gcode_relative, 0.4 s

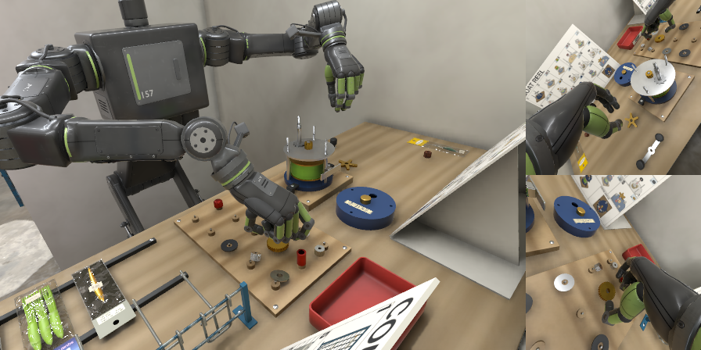R 605 -60 36, 0 0 -100, 86 50 0, 32, tips 16 15 108, 16 79 109, 6 43 74, -10 40 66, -21 39 59. L 466 292 172, -1 0 -100, -91 42 1, 20, tips 15 -29 124, 24 -64 125, 6 -64 125, -10 -40 66, -21 -39 60. Base. Camera 920 -343 408, -67 55 -49, 66 75 -7

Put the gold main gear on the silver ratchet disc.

T1 G91 G1 X-0.2 Y0.2 Z-21.4 A0.5 B-0.2 C0.0 S31.6
T2 G91 G1 X0.0 Y0.0 Z0.0 A0.0 B0.0 C0.0 S20.4
